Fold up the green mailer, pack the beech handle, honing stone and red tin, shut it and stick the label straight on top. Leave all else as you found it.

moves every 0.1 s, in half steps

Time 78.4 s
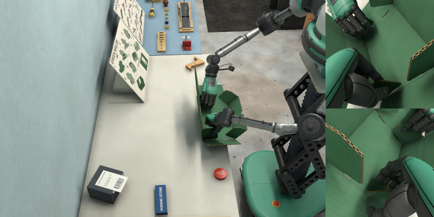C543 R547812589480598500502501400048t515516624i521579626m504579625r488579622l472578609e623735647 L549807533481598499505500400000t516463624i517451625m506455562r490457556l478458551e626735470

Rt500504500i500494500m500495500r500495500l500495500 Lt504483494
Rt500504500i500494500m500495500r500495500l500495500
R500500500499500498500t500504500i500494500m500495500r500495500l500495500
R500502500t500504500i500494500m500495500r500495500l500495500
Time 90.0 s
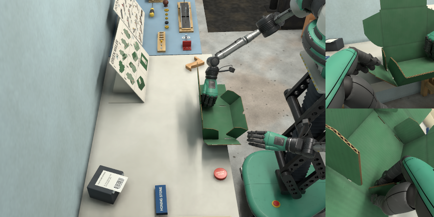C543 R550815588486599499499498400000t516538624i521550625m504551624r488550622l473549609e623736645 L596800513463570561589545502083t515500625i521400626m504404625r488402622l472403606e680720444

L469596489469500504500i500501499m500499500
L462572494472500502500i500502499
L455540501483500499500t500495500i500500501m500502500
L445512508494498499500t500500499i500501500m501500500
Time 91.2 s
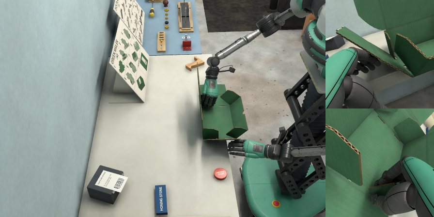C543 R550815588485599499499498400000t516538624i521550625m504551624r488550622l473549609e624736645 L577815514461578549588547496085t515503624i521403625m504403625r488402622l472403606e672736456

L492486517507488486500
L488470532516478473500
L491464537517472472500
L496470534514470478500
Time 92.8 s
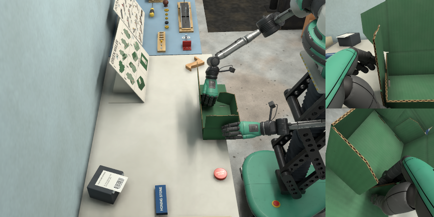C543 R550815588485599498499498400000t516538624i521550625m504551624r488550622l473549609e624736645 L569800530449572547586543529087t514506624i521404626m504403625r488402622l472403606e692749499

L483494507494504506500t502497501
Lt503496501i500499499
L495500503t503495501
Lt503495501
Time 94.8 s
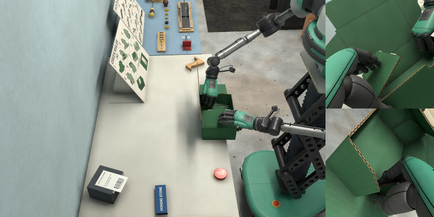C543 R550815589485599499499498400000t516538624i521550625m504551624r488549622l473549609e624736645 L568798538458583536577554467084t515502625i522404626m504403625r488402622l472403606e675746472

L487512509480504463500t500496501i500502500m500502500r500506500l500504502
L498508504487500466500t500494501i499503500
L506504498488500472500m500503500
L511504495487500477500t500495500i499502500
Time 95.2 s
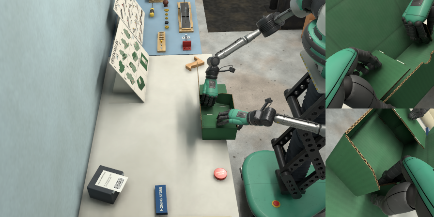C543 R550815589485599499499498400000t516538624i521550625m504551624r488549622l473549609e624736645 L568799538479594527587531460079t516499626i521406626m504403625r488405621l472408608e672749477

L508502490476516489500t500495500i500502500m500504500r500504500
L499502484461542507500t500499500i500500501m500502500r500498500l500495498
L488504482456556520500t499508499i500496500m500499501
L483504485462556525500i500496499
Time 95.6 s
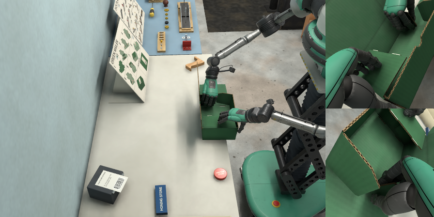C543 R550815589485599499499498400000t516538624i521550625m504551624r488549622l473549609e624736645 L569799535479597509573521435078t515498625i521406626m504404625r488404621l472404607e664746468

L475504490469552525500i500497499
L463504495475550524500i500498499m499500500
L465506497483538518500
L477504498
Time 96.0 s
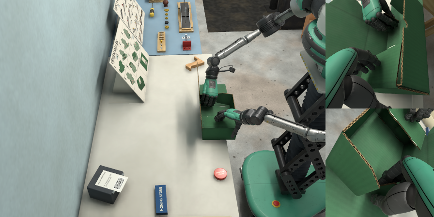C543 R550815589485599499499498400000t516538624i521550625m504551624r488549622l473549609e624736645 L563799533464593501542517411086t515503625i521402625m504403626r488403621l472403606e651738459

L490502499498504501500
Lm501500500
Li500501501
Li500502501
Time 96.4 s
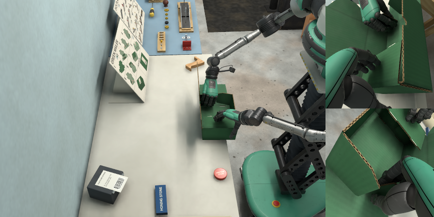C543 R550815589485599499499498400000t516538624i521550625m504551624r488549622l473549609e624736645 L562799532463593501540517410086t515503625i521401625m504403626r488403621l472403606e650738458

L484504506497506502500t500495500i500509501m500505500r500506500l500505502
L468506509492520506500t500490500i500513500m500511500r500512500l500510503
L456508510489528509500t500489500i500512500m500511500r500513500l500510503
L455508508489528509500t500490500i500512500m500512500r500512500l500510501
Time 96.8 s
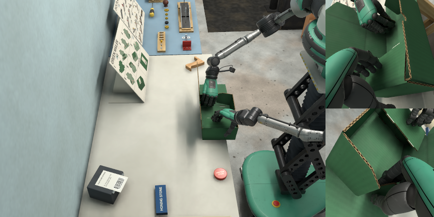C543 R550815589485599499499498400000t516538624i521550625m504551624r488549622l473549609e624736645 L557800534459591502528515405067t515494625i521412625m504413626r488414621l472412609e643736458

L465512509491526511500t500490500i500513500m500511500r500505500l500506500
L474514508492526513500t500491500i500506500m500505500r500505500l500504500
L479516509492524513500t500498500i499505500m500504500r500504500l500504500
L483520511494522513500t500497500i499499500
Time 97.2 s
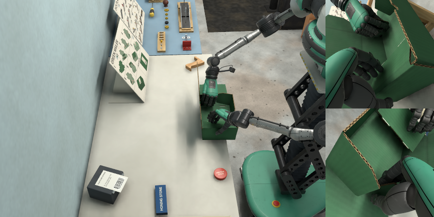C543 R550815589485599499499498400000t516538624i521550625m504551624r488549622l473549609e624736645 L552802536451587505509511401049t515484625i521420625m504422626r488422621l472420609e636734460

L488524511496518512500t500499499i500502500m500502499r500505500l500505500
L493528507497514509500t501494499i500504500m500502499
L493528504495510503500
L495528503492504496500t501494500i500505500m500503500r500503500l500503500
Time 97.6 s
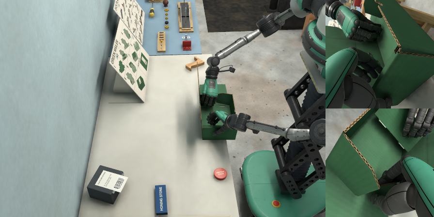C543 R550815589485599499499498400000t516538624i521550625m504551624r488549622l473549609e624736645 L550806537446584509497508400043t515482624i520423625m504425625r488427621l472424609e634735462

L498530504492502488500t500494500l500503500
L499534503490500481500t500493499i501504500m500503500r500503500l500503500
L498528501491500482500t501491499i501505500m500503500r499503500l500503500
L498514504493500490500t502493499
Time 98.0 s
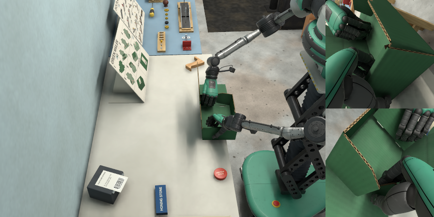C543 R550815589485599499499498400000t516538624i521550625m504551624r488549622l473549609e624736645 L550812536455589504497502400037t514479624i521426625m504429625r488430621l472428609e630735466

Lt502496500i500502500r500502500l500502500
Lt502498500i500499500
Lt502499500m500499500
L498506501t503489498i500504499m500502499
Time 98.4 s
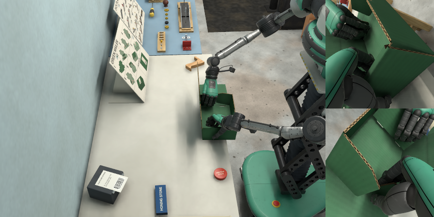C543 R550815589485599499499498400000t516538624i521550625m504551624r488549622l473549609e624736645 L551812536456590502497501400037t514480624i521426625m504429625r488432621l472430609e629735466

L498508494501500497500t503483496i500507498m500503499
L499508491501500494500t503482496i500509498m500505499r500501500l501501500
L499508491t503484497i500509499m500505500r500502500l501502500
L498506494501500497500t504487497i500509499m500506499r500502500l500503500
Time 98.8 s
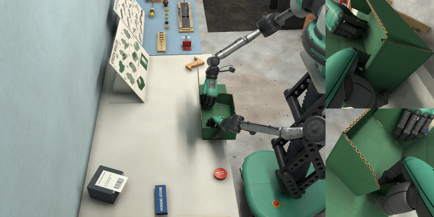C543 R550815589485599499499498400000t516538624i521550625m504551624r488549622l473549609e624736645 L550813534457590503497502400024t514470623i521431624m504433624r488433621l473431609e629735466

L500508493499500496500t504487497i499510498m500507498r500503500l500503500
L500510493t504485496i499512497m500509497r500503500l500503500
Lt504484496i500512497r500503500
L500510493t505483495i500513497m500509498r500503499l500502500
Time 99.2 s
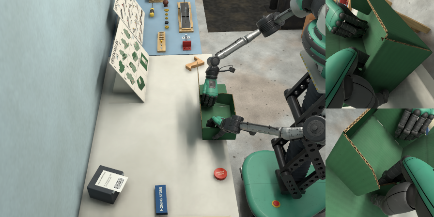C543 R550815589485599498499498400000t516538624i521550625m504551624r488549622l473549609e624736645 L550813534458591503496502400021t514469623i521432625m504433624r488435622l473435609e629735466

Lm500509497r500504499
Lt505482494i499514496m500510497
Lt505480493i500515496m500511497l500502500
Lt506479493i500515496r500503499
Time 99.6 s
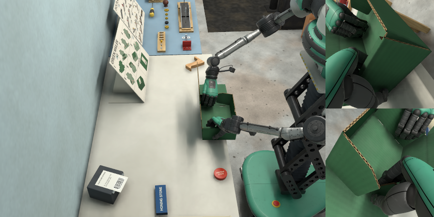C543 R550815589485599498499498400000t516538624i521550625m504551624r488549622l473549609e624736645 L550813533458591503496502400017t514467622i520435624m504436624r487437621l472436609e629735465

Lt506478492i500514496m501510497r500504499
Lt506477491i499514496m501510497l500502500
Lt506477491i499514496m501510497r501503499l500502500
L499506503501498497500t506477490m500508497l500503500
